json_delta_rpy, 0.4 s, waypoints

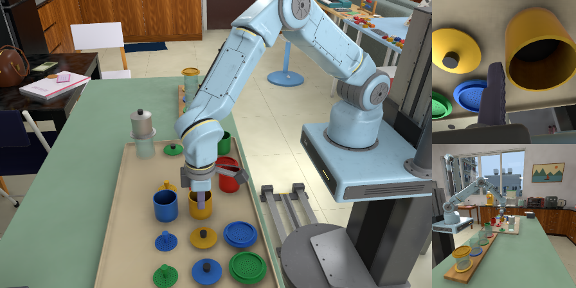R 557 283 886, 0 0 -100, -1 -100 0, 72. Base. Camera 587 881 1428, -9 -84 -54, -99 11 0

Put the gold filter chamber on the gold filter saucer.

{"arm": {"position": {"x": 0.1, "y": -0.3, "z": -12.9}, "rotation": {"roll": 0.1, "pitch": -0.1, "yaw": 0.0}}}
